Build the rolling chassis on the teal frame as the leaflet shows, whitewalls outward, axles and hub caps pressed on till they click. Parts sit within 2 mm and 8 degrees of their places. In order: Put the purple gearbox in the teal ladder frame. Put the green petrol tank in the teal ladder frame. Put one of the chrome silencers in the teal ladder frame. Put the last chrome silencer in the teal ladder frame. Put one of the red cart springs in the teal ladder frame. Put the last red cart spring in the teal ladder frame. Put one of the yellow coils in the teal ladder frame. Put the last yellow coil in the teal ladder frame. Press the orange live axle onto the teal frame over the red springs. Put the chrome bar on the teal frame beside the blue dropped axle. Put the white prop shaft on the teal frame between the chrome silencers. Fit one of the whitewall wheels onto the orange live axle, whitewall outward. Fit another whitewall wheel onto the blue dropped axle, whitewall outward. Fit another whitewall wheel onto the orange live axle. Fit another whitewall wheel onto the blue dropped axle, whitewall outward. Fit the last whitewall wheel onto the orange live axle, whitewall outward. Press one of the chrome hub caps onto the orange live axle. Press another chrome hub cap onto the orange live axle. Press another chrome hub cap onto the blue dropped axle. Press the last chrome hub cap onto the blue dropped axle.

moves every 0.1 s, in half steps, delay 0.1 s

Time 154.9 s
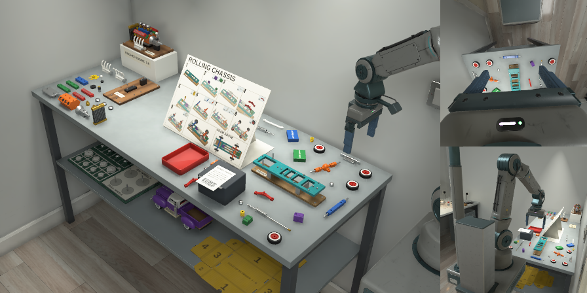C534 R602708562500600499429500430110e639603496

hold
R494510500500506500500
R482528501498516500500
R466552500496528502500
R454572501496538502460
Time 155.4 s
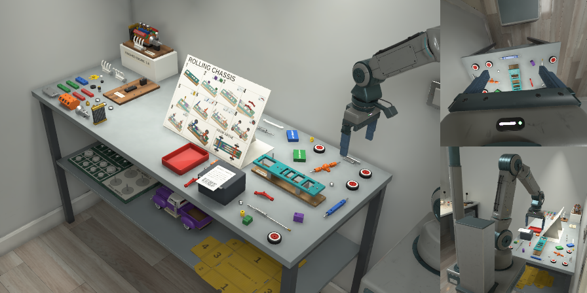C534 R598714562500600498421499438110e637604500

R444590499494548502460
R434602500492554500463
R428608500492558500500
R428610500492560500500
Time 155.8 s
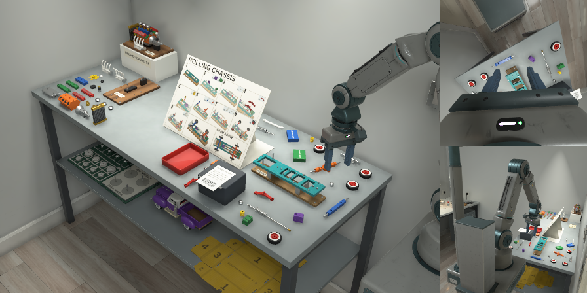C534 R585735561499600493404497472058e624611518

R430608500492560500500
R432608500492558500500
R438598500494554498500
R446584501494546498500
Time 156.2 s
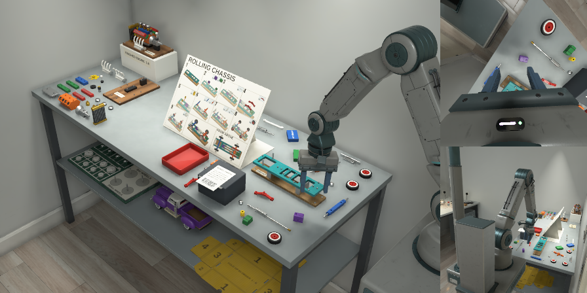C534 R571757561497599489401499513058e607624532

R458562500496534498500
R472544500496524500500
R484524501498514500500
hold
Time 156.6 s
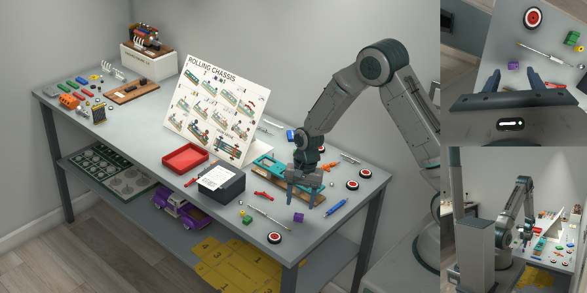C534 R565768561496599486405501532058e599633536

hold
hold
hold
hold
hold
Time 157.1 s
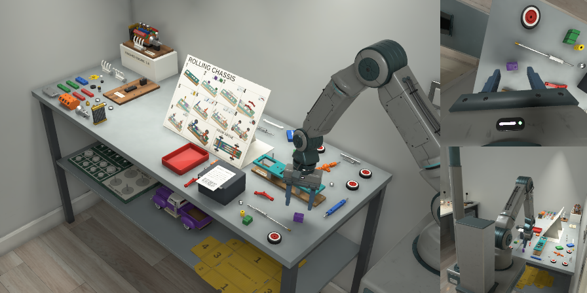C534 R564768561496599487405501532058e599633536

R502516496
R504532494
R504542496
R502542498
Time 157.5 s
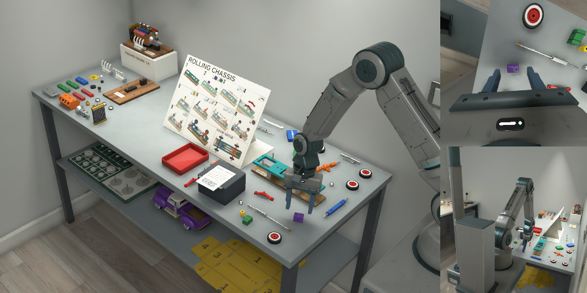C534 R565773560496599487405501532058e597636539

R502536498
R500526498
R500514500
R500504500
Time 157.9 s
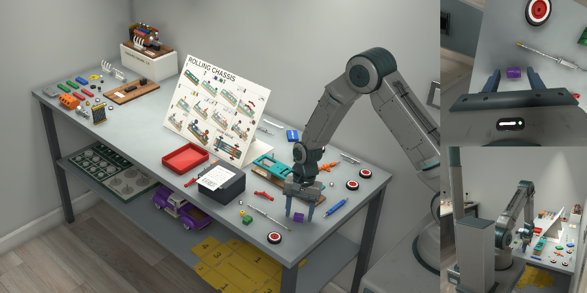C534 R565779560496599487405501532058e595640541

hold
R500500500500500500466
R500500500
hold
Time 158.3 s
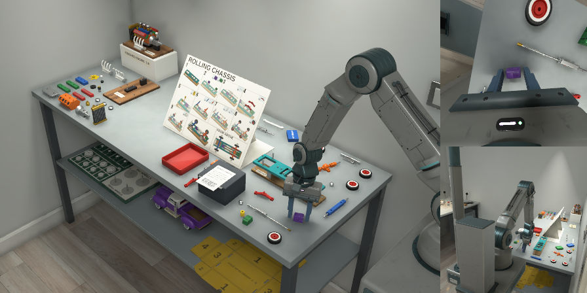C534 R565779560496599487405501532029e595640541

hold
hold
R500500500500500500494
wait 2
R500480500
R500462504500496502500
R499454514504480502500
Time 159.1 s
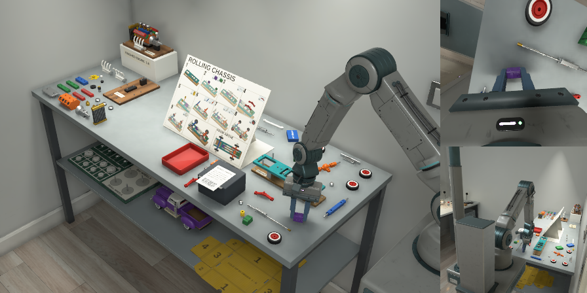C534 R565776560496599487405501532029e597637540

R497460526506460502500
R492468540508444502500
R491474546508434502500
R493478550508430502500
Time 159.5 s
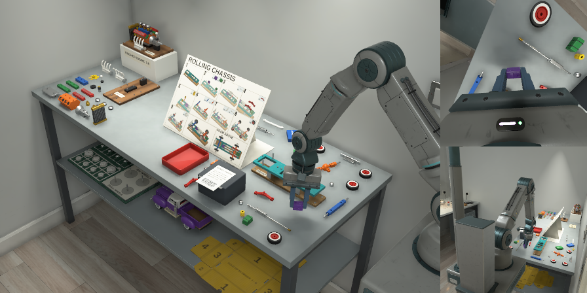C534 R564769566498599490400498501029e600635540

R491478550508430502500
R491480550506430500500
R491480548506430500500
R491482548506430498500
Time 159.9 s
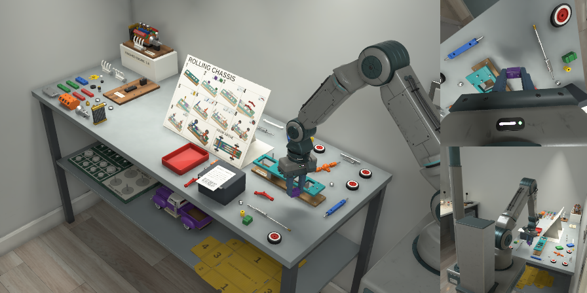C534 R562764576501600494413498451029e603636543

R491482548506430498500
R491486550504430498500
R491488550504430498500
R491492550504430496500
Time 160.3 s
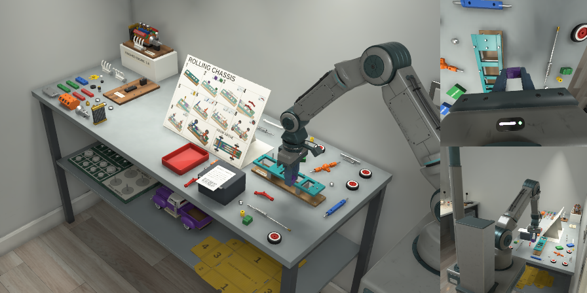C534 R560761587504600498448500415029e606639548

R489494547504428496500
R491496548504428496500
R491498548502430496500
R491498548502430494500
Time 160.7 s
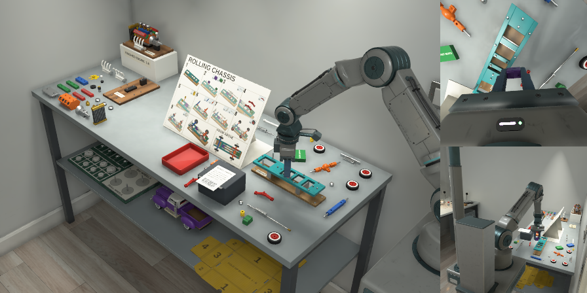C534 R558760597506600503498503400029e608644553

R489500547502430492500
R491500548502432492500
R491500546500434492500
R494500540500442492500
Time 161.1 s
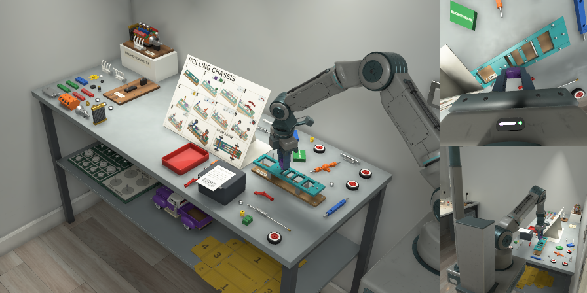C534 R556760607509599507546502411029e608650558

R494504532500454494500
R495514520500470496500
R497522510500484498500e501524514
R500516504
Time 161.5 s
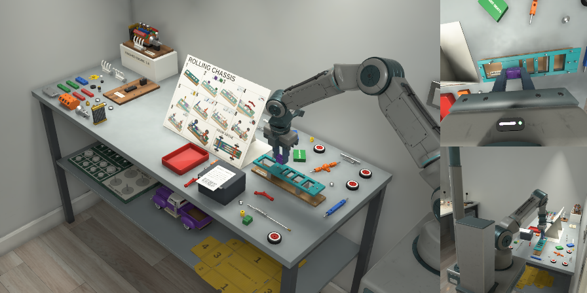C534 R555762612510599510570500429029e608655561

R500506502500498500500
hold
hold
hold
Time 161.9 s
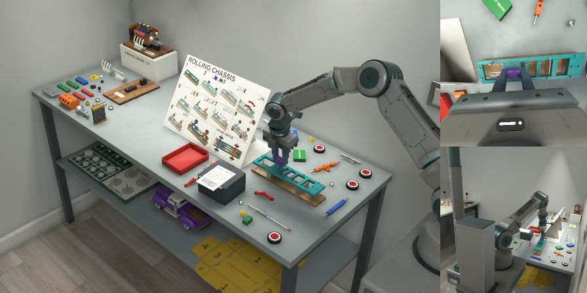C534 R554763613510599510572500430029e608656562

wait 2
R498504494
R497506490500502500500
R496506492
hold
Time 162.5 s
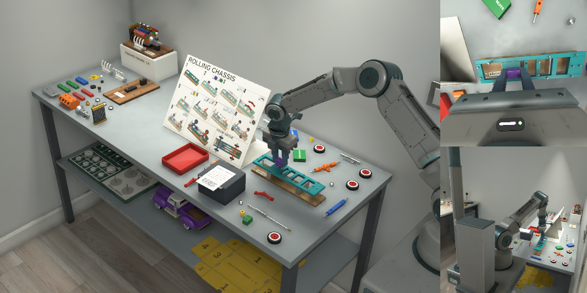C534 R554764611510599510571500429029e608656561

hold
hold
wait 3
R500504500
R502508500
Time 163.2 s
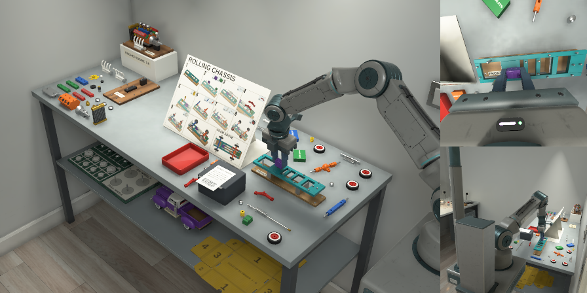C534 R554765611510599510571500429029e607657561

R502510500
R500510500
R498510500
R500512500
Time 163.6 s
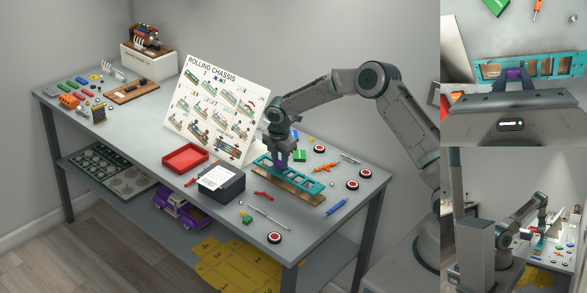C534 R554767611510599510571500429029e607658562

hold
hold
hold
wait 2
R500506498498500500513
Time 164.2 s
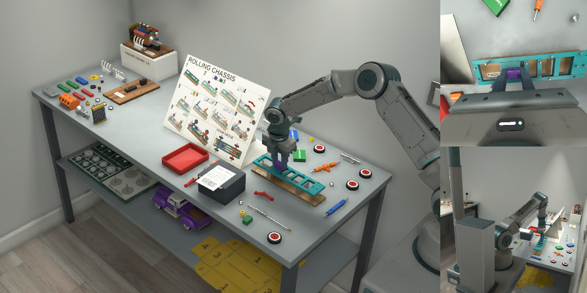C534 R554767611510599510571500429029e607658562

hold
hold
hold
hold
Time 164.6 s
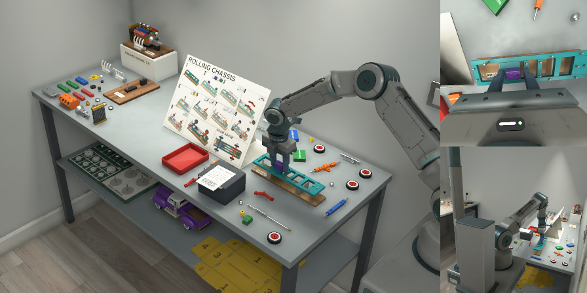C534 R554768611510599509571499429042e607659562

hold
hold
R500480500
R498462496502502500500
R487460475502520502500
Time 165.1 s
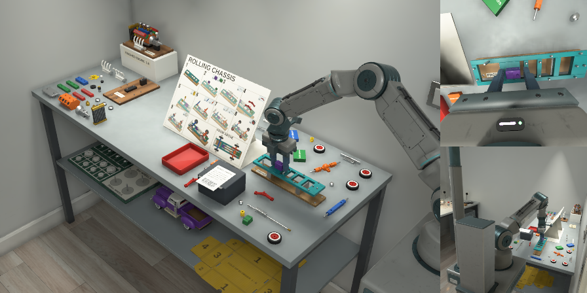C534 R554765611510599509571499429042e608656561

R473476448500540506516
R460496426500556508500
R455510413501566510500
R451518407501572510500
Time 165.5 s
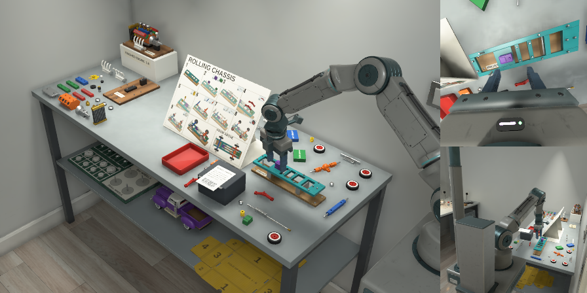C534 R548762600508599507546502411058e602650554

R451518407499574510500
R451518407498574508500
R451518407498572508500
R451518407498572508500
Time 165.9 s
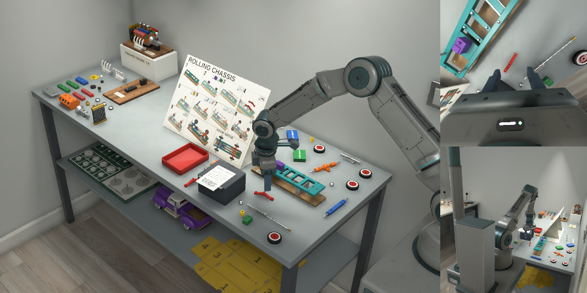C534 R538765580505600504494504400058e592647545

R453516411498570506500
R458514423496560506500
R466514436496550504500
R476510457498536502500
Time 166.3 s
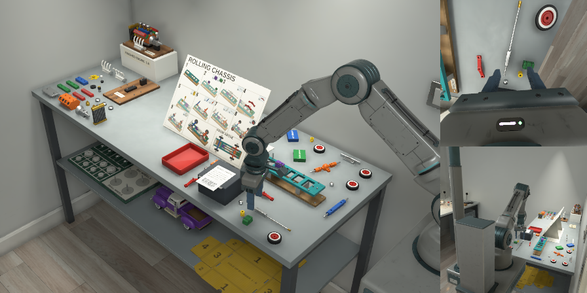C534 R529769562501600501449501414058e584646535

R486506471498524502500
R493502486
R500500496500504500500
hold
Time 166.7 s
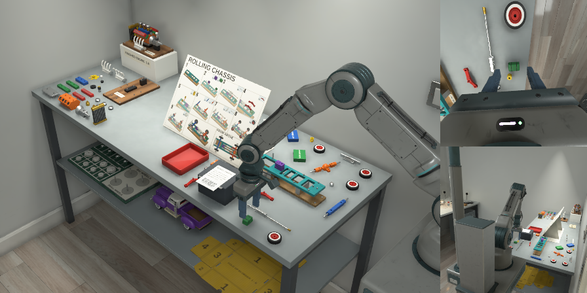C534 R526770557501600499437500422058e582646533

R500500500
hold
hold
hold
R498516502
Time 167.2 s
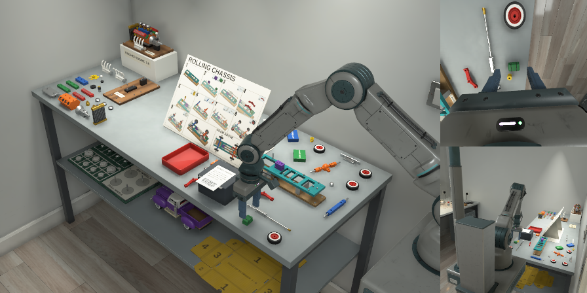C534 R526770557501600500437500423058e582646533

R496532504
R494542506
R494540504
R496534502
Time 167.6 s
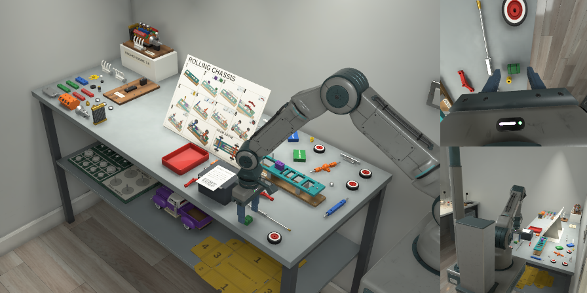C534 R525777558501600500437500423058e579651535

R498526500
R500514500
hold
hold
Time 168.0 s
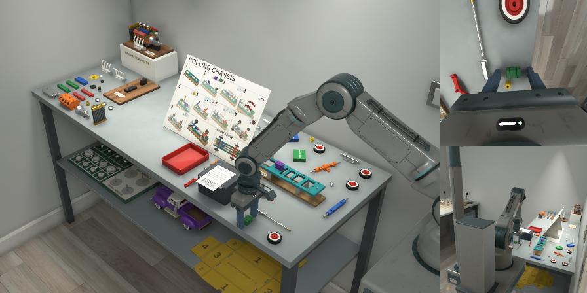C534 R525781558501600500437500423058e577654535

R500498500500500502466
hold
hold
hold
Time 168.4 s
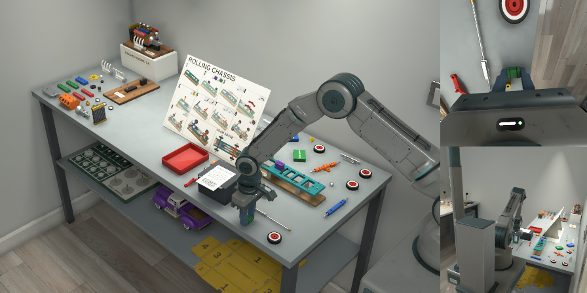C534 R525781558500600500437500423029e578654535

hold
R500500500500500500494
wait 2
R502482502500502500500
R506462504500506500500
R525454511500520500500
R547460521500538498500
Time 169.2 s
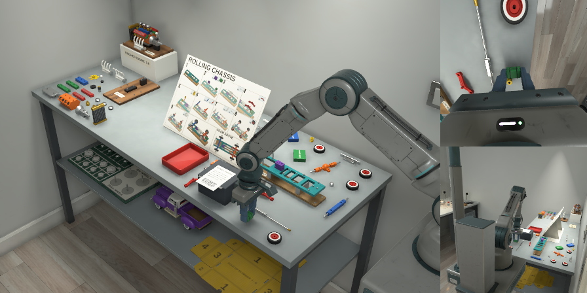C534 R527775559500600500432500427029e580649534

R566470532500556498500
R578476539500566500500
R584480541500570500500
R586480539500572500500
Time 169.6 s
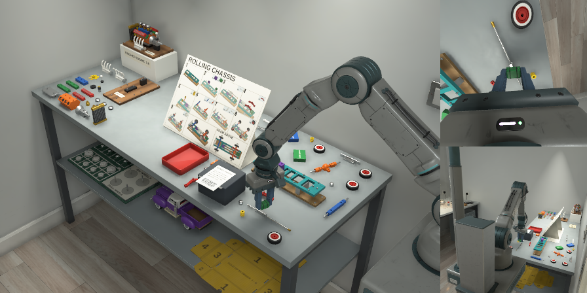C534 R542769566500600500407500464029e587641534

R584480539500572500500e538470508
R584480539500570498500
R584482541500570498500
R582482539500570500500
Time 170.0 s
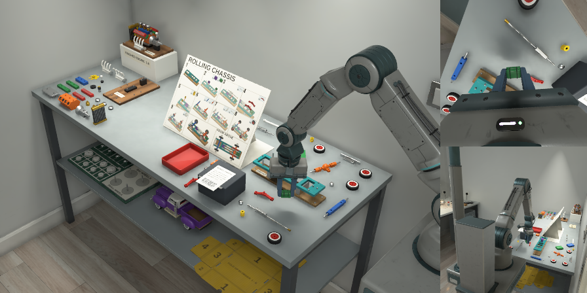C534 R560765575501600500401501515029e594635535

R582482539500568500500
R580484537500566500500
R568492532500558498500
R553500525500546498500
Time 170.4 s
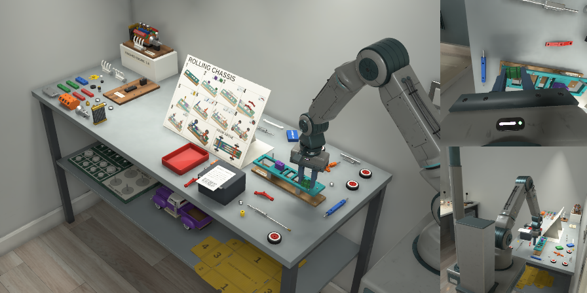C534 R576762583501600500419501559029e600631536

R535512516500530500500
R520520509500514500500
R506516502500506500500
hold
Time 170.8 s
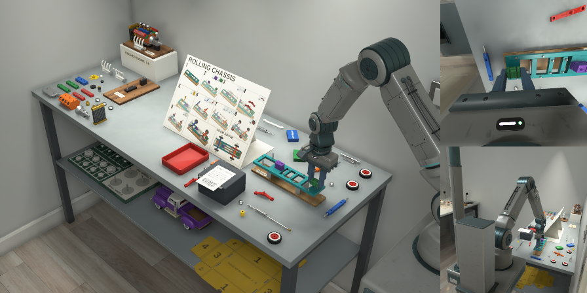C534 R581765585501600500429501570029e601633539

hold
hold
R500500500
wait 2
R502504502
R504508504
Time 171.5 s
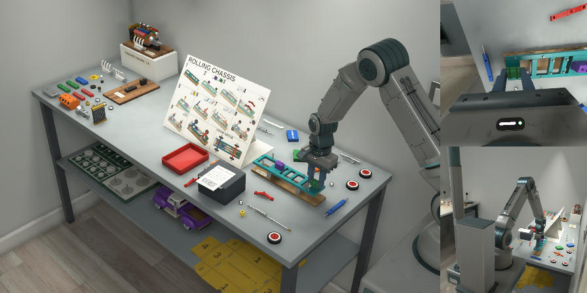C534 R581765585501600500429501570029e600633539

R502510504
R500510502500500502500
R500510500
R500510500
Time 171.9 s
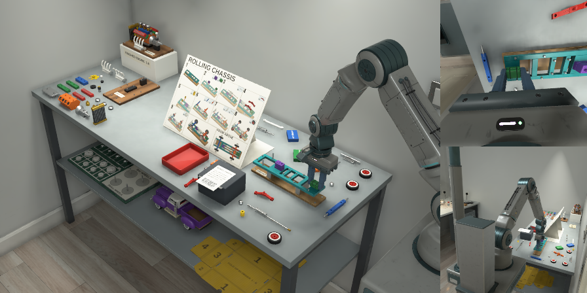C534 R581767586501600500429501570029e601635540

R500506500
hold
hold
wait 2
R500502500500500500513
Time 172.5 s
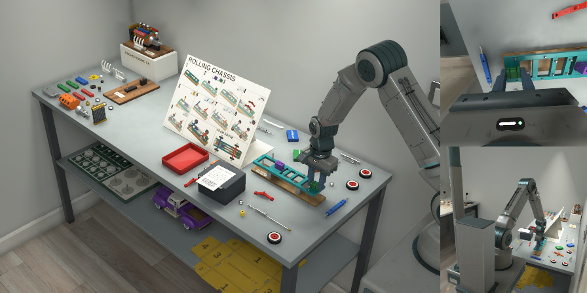C534 R581768586500600500429500570029e600635541

hold
hold
hold
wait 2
R500480500
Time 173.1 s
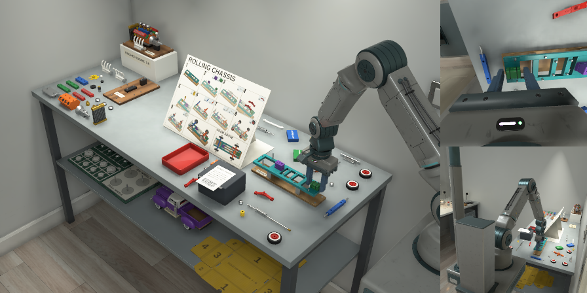C534 R581768586501600500429500570042e600635541

R498464500500498500500
R484458493500484500500
R467464486500466500497
R449478481500450500500
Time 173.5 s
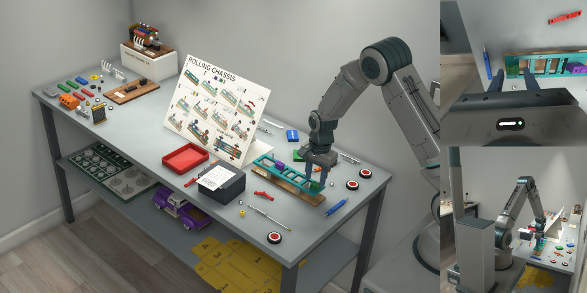C534 R578761585500600500421500561039e602631537

R439492478500438500500
R433502476500432500500
R433506474500432500500
R433510474500432500500
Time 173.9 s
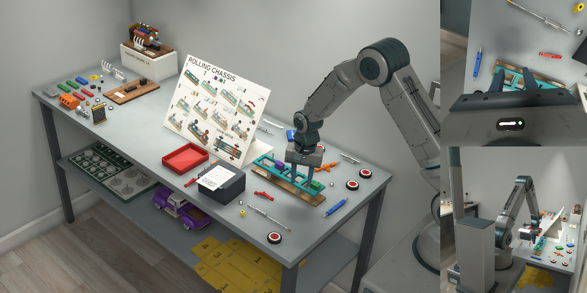C534 R563761579501600500401501512039e599632536

R433514474500432500500
R433518474500432500500
R433522474500434500500
R435524476500436500500
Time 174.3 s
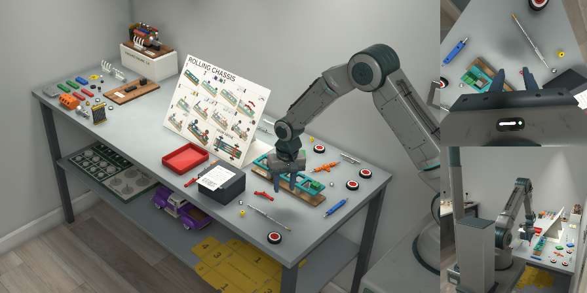C534 R550764574501600500405501469039e593637537

R439526476500438502500
R447522479500446502500
R457518484500456500500
R469514488500468500500
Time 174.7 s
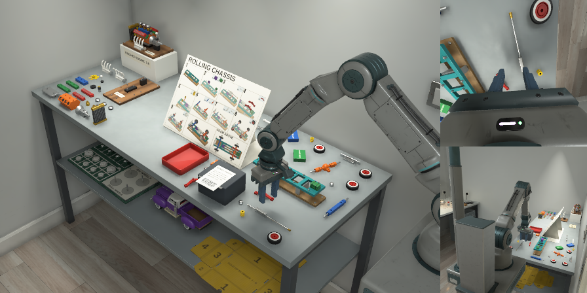C534 R539769569501600500424500435039e589643538

R480510493500480500500
R492504498500490502500
hold
R500500500500500500500
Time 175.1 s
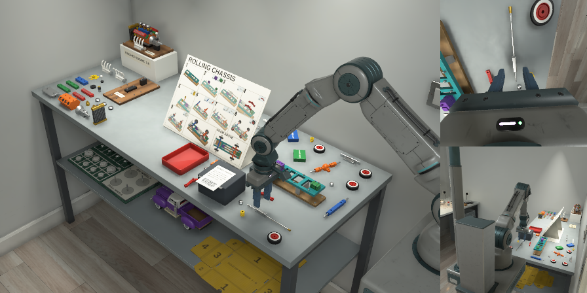C534 R537770568500600499431500427039e588645539

hold
hold
hold
hold
R500516498
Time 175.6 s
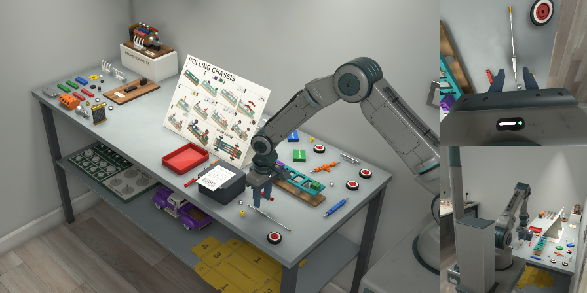C534 R536770568500600500431500428039e587645539

R498532496
R498542496500502500500
R498540498
R500536498
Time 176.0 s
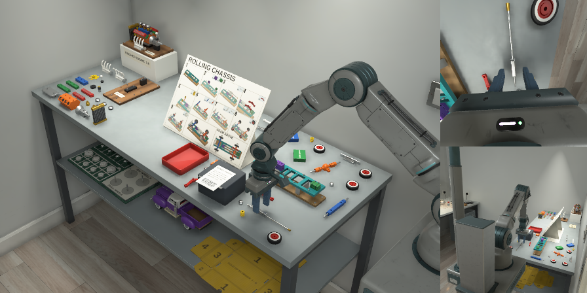C534 R536778567500600499430500428039e585649540

R500526500
R500514500
hold
hold
